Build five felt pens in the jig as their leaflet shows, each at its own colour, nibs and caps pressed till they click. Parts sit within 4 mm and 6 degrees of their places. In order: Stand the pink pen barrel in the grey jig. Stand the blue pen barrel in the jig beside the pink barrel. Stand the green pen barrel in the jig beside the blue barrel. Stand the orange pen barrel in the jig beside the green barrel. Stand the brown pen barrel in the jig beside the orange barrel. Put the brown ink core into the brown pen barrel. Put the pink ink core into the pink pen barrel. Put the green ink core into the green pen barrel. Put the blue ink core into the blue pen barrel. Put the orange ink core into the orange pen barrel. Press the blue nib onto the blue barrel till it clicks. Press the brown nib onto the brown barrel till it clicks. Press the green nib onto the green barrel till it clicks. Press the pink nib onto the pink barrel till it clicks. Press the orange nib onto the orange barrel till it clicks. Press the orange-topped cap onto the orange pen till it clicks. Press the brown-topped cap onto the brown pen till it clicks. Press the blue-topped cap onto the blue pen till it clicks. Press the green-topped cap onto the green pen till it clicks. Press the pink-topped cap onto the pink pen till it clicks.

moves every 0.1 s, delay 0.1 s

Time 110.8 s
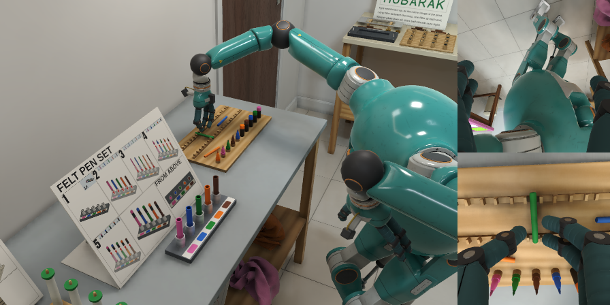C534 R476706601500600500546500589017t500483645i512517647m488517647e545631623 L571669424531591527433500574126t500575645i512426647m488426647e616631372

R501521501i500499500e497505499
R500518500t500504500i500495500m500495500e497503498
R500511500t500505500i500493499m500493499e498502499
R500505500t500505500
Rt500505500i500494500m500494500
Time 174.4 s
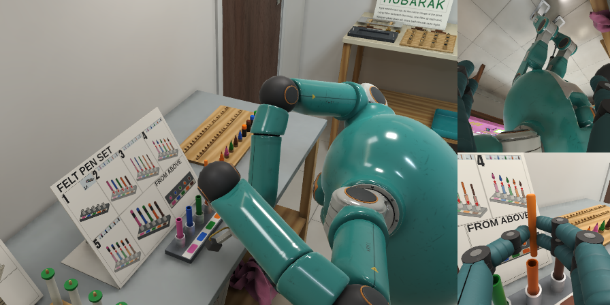C534 R482684498447503584584499554004t500488646i512509646m488509647e526622492 L513669409538591514466500594126t500575645i512426647m488426647e536631344

R500507499
R500507500
R500506500
R500507500
R500508500
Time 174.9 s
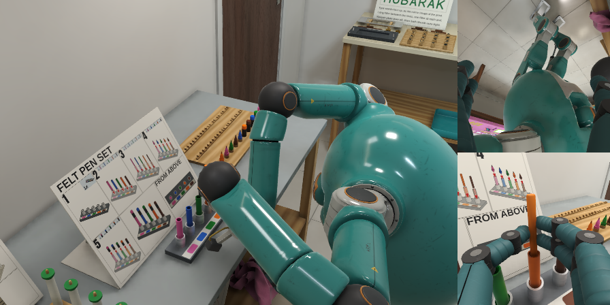C534 R481687498447503584584499554004t500488646i512509646m488509647e525626491 L513669409538591514466500594126t500575645i512426647m488426647e536631344

hold
R500502500
hold
hold
Rt500511495i500493497m500492496
Rt500504499i500497499m500497499
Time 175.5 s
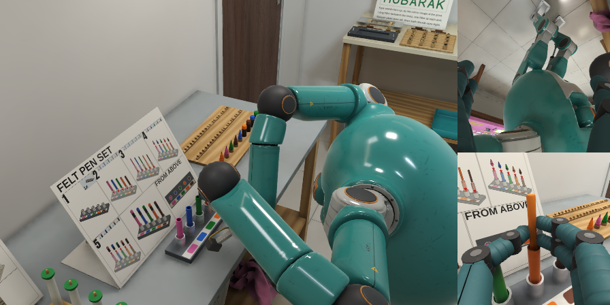C534 R481690498447503584584499554004t500488646i512509646m488509647e525628490 L513669409538591514466500594126t500575645i512426647m488426647e536631344

Rt500499500i500501500m500501500
Rt500498500i500502500m500502500
Rt500497500i500503500m500503500
Rt500496500i500504500m500504500
Rt500494499i500506500m500507500
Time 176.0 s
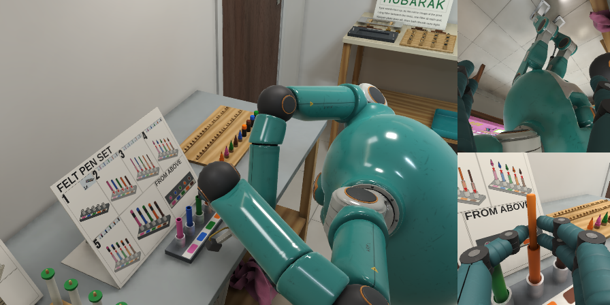C534 R481690498446503584584499554008t500486646i512511647m488511647e525627490 L513669409538591514466500594126t500575645i512426647m488426647e536631344

Rt500496499
Rm500504500
hold
Rt500501500
hold
R501499500
R505494501499500500500
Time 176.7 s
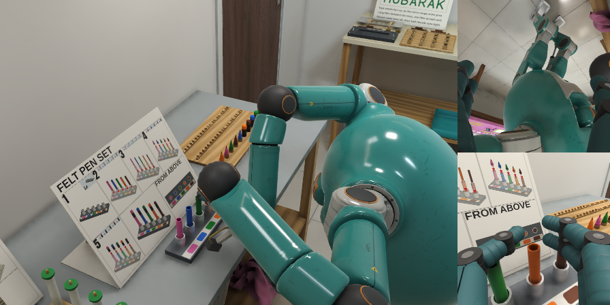C534 R481690498447503584584499554019t500481645i512517647m488518647e525627490 L513669409538591514466500594126t500575645i512426647m488426647e536631344

R510489504498501499500t500496500i500504500m500504500
R512491518494503497500
R513496535490506494500
R512501548485508491500
R512504553481510490500
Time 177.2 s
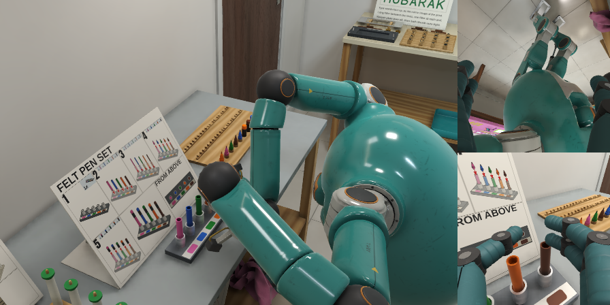C534 R487686506450513586587500550026t500478645i512521647m488521647e524619499 L513669409538591514466500594126t500575645i512426647m488426647e536631344

R511505553479511490500
R510505550478511490500e504477573
R509504547477511490500
R509503545477511491500e516492584
R509504545477511493500e522504589
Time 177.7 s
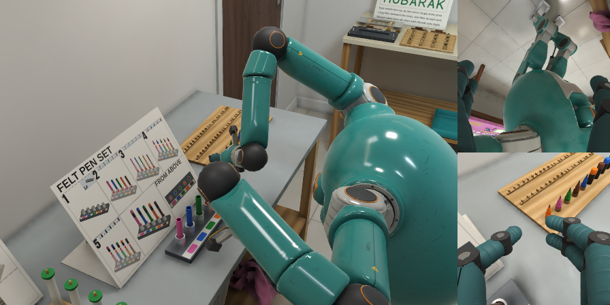C534 R493690533472554579594500533027t500478645i512521647m488522647e525606537 L513669409538591514466500594126t500575645i512426647m488426647e536631344

R508504545477511494500
R508504545476510494500
R508504546476510495500
R509504548476511497500
R509505550476511498500
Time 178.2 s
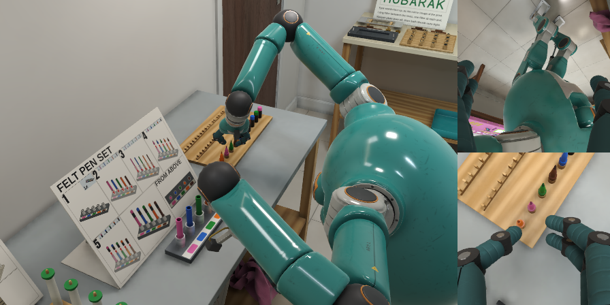C534 R499693558493586550599500514027t500478645i512521647m488522647e544610581 L513669409538591514466500594126t500575645i512426647m488426647e536631344

R510506553476510499500e558522544
R510507554478510499500
R509507550481508500500
R508508543486506501500
R506509531491504501500
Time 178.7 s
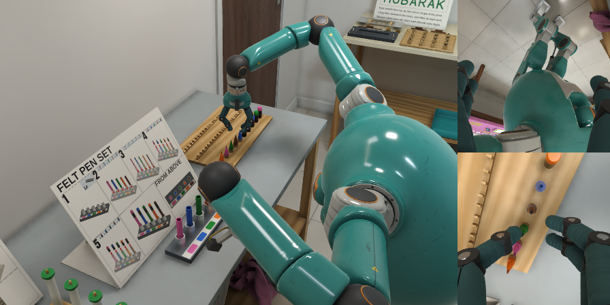C534 R505697585500600509600500496027t500478645i512521647m488522647e573622603 L513669409538591514466500594126t500575645i512426647m488426647e536631344

R504510519495502500500
R502507509498501500500
hold
R500500501
hold
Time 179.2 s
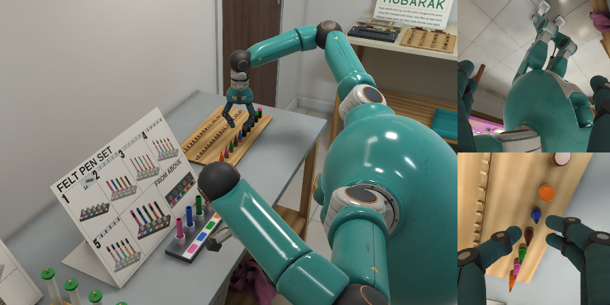C534 R507701595499600500600501491027t500478645i512521647m488522647e580626606 L513669409538591514466500594126t500575645i512426647m488426647e536631344

R500501500
R500508500
R500515501500500499500
R500520502
R500521501
R500518500e494500499
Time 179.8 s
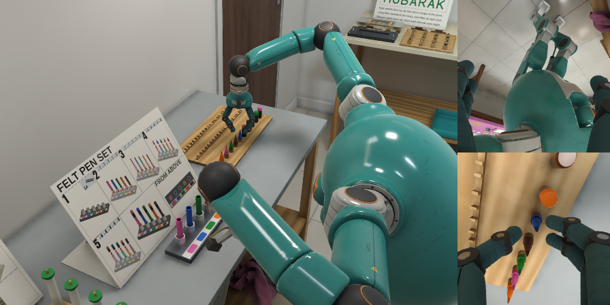C534 R507707595500600500600500491027t500478645i512521647m488522647e578627606 L513669409538591514466500594126t500575645i512426647m488426647e536631344

R500514500
R500507500
hold
R500500500
Rt500504500i500495500m500495500
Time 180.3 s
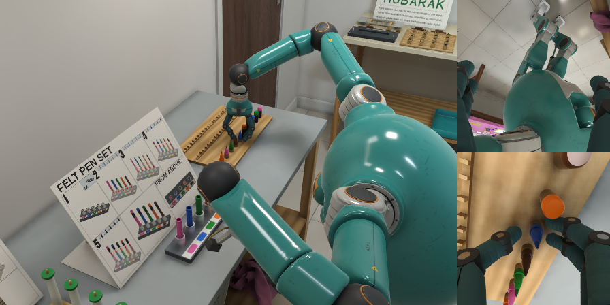C534 R507713595500600500600500491027t500478645i512521647m488522647e576628606 L513669409538591514466500594126t500575645i512426647m488426647e536631344

Rt500505500i500494500m500494500
hold
Rt500505500i500494500m500494500
Rt500505500i500494500m500494500
Rt500505500i500494500m500494500
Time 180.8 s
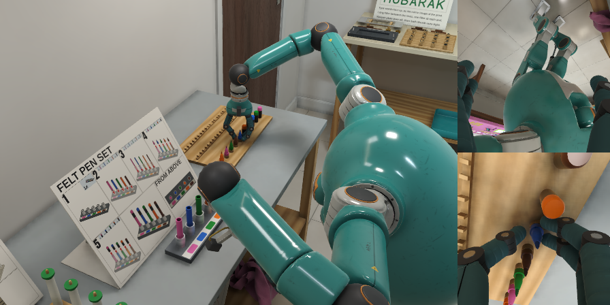C534 R507713595500600500600500491014t500484645i512514647m488515647e576628606 L513669409538591514466500594126t500575645i512426647m488426647e536631344

Rt500505500
Rt500503498i500497498m500496498
Rt500508496i500493496m500492496
Rt500510494i500491495m500491495
Rt500511495i500491496m500491496
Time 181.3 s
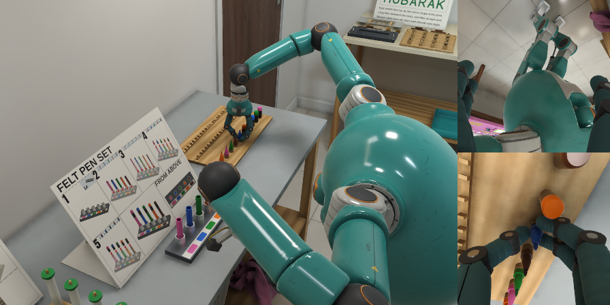C534 R507713595500600500600500491006t500488645i512510646m488511646e576628606 L513669409538591514466500594126t500575645i512426647m488426647e536631344

Rt500514493i500489495m500488495
Rt500515493i500488495
Ri500487495m500487495
Rm500487494
hold
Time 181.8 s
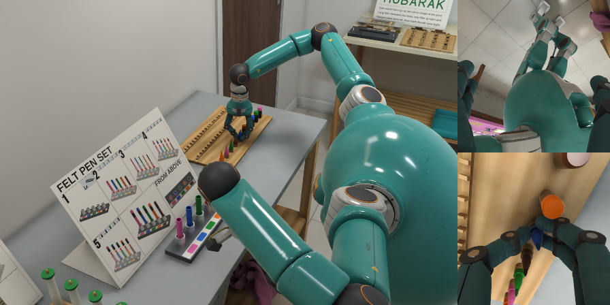C534 R507713595500600500600500491004t500489644i512510646m488510646e576628606 L513669409538591514466500594126t500575645i512426647m488426647e536631344

hold
R499494500
R499487500
R500480500
R500475497
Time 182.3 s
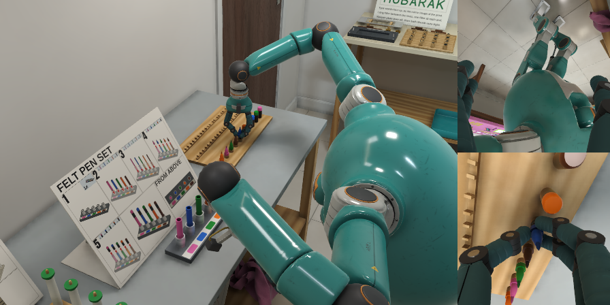C534 R507709595500600500600500491004t500489644i512510646m488510646e577627606 L513669409538591514466500594126t500575645i512426647m488426647e536631344

R496471486500497500500
R492470474500494499500
R487475460500491499500
R484483449500488499500e472484486
R484490445500486499500e467483482
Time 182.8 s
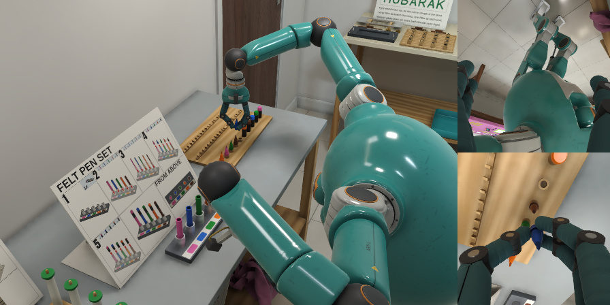C534 R503695582500600500600500502004t500489644i512510646m488510646e574623604 L513669409538591514466500594126t500575645i512426647m488426647e536631344

R484493444499484500500e465486480
R483494444499483500500
R483494444499482499500
R483495444499481499500
R483495444499481500500e464492468
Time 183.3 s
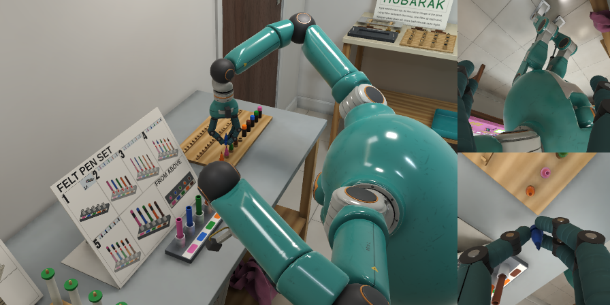C534 R493690551502600500594498533004t500489644i512510646m488510646e554616592 L513669409538591514466500594126t500575645i512426647m488426647e536631344

R483495444499481500500e465493465
R483494444499480500500e466496463
R483494444499480500500
R483494444500481499500
R482494444500483499500
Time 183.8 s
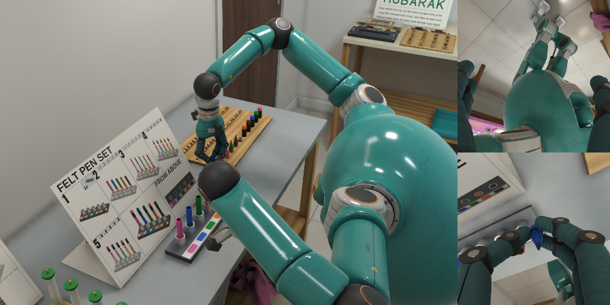C534 R483687520503600500575498566004t500489644i512509646m488510646e535613573 L513669409538591514466500594126t500575645i512426647m488426647e536631344

R482495444499483500500
R483495444499484500500e478504450
R484495446500486500500
R485496451500489501500
R487499459500492500500
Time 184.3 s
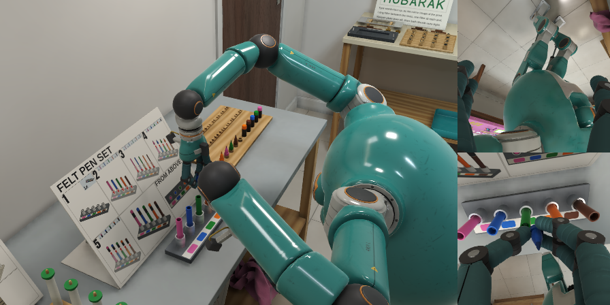C534 R473684489504600501553497585004t500489644i512509646m488510646e520616546 L513669409538591514466500594126t500575645i512426647m488426647e536631344

R490503470499495500500
R494506480499497501500
R497505490500498501500
hold
hold
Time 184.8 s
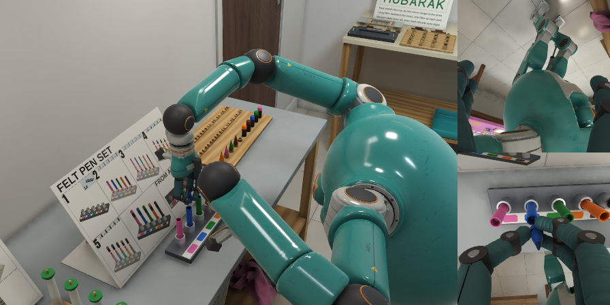C534 R469686477504600502546497589004t500489644i512509646m488510646e516621532 L513669409538591514466500594126t500575645i512426647m488426647e536631344

hold
R498504499501500501500t500515493i500487494m500487494
R497507498503500502500
R498509498502500502500i500486494m500486494
R499509499
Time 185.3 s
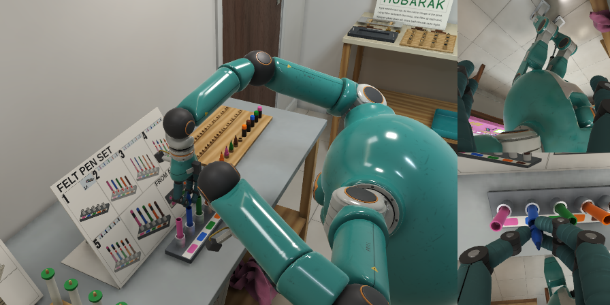C534 R468688477502600504546495589004t500489644i512509646m488510646e516621530 L513669409538591514466500594126t500575645i512426647m488426647e536631344

R500508501
R500506500t500518491i500485493m500485493
R500504500t500520490i500483492m500483492
R500505500t500520489
R500506500i500482491m500482492
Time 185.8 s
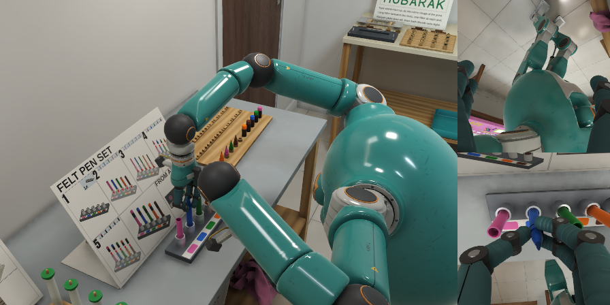C534 R468692477502600504546496589003t500489644i512509646m488510646e515623530 L513669409538591514466500594126t500575645i512426647m488426647e536631344

R500509500
R500512500
R500513500
R500513501
R500512501
R500507501
R501501501
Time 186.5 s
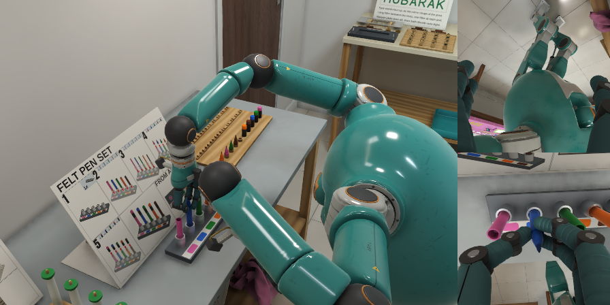C534 R468692477501600504546496589002t500490643i512508645m488510646e515624530 L513669409538591514466500594126t500575645i512426647m488426647e536631344

R500498501
R500495500
R500495500
R500497500
hold
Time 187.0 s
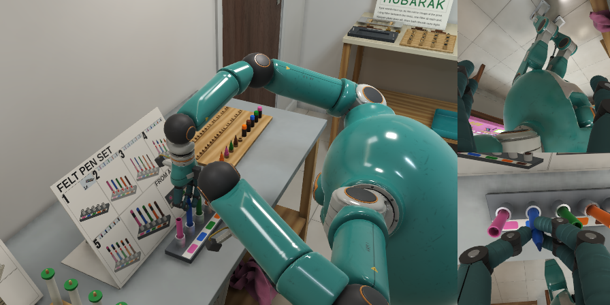C534 R468691477502600504546496589002t500490643i512508645m488510646e515623530 L513669409538591514466500594126t500575645i512426647m488426647e536631344

hold
R500502500
R500503500t500515493i500487495m500486494
R500503500t500505498i500496498m500495498
Rt500499500i500501500m500501500
Rt500498500i500502500m500502500
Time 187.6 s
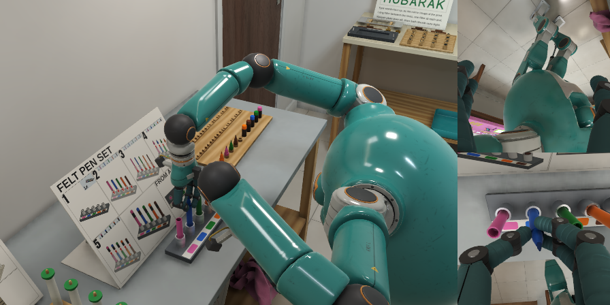C534 R468692477502600504546496589003t500489644i512509646m488510646e515623530 L513669409538591514466500594126t500575645i512426647m488426647e536631344

Rt500497500i500503500m500503500
Rt500497500i500503500m500504500
Rt500490501i500511500m500510500
Ri500511500m500510500
Rt500494501i500508500m500507500
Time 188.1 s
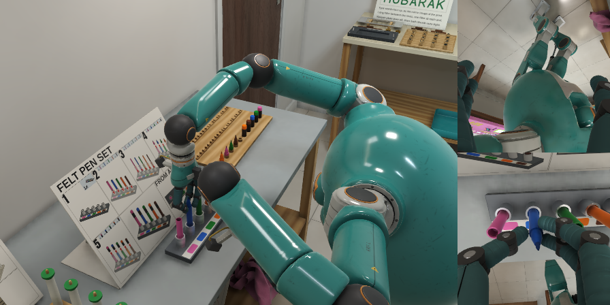C534 R468692477502600504546496589014t500484644i512514646m488516646e515623530 L513669409538591514466500594126t500575645i512426647m488426647e536631344

Rt500497501m500502501
R500498500
R500489500
R500477502m500499499
R502467510500498500500e508481507
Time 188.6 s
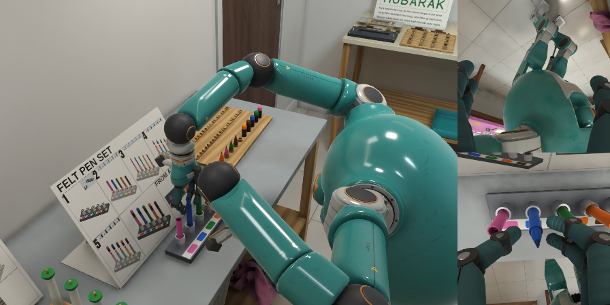C534 R468690477502600504546496589028t500477645i512522646m488522647e516623530 L513669409538591514466500594126t500575645i512426647m488426647e536631344

R506465521500495500500
R512475538500490500500i500499500
R517490552500486499500
R519503559499484499500m500500501
R519511560499482500500e520501560
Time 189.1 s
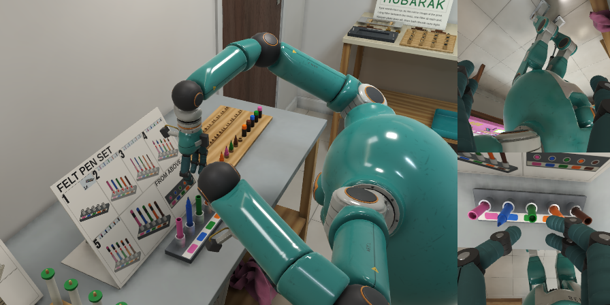C534 R473676493501600504533496594027t500477646i512522646m488521646e522613546 L513669409538591514466500594126t500575645i512426647m488426647e536631344

R519514559499480500500e523504556
R519513558499479499500e526507553
R519513558499479499500
R518514559500479499500
R518514559500478499500
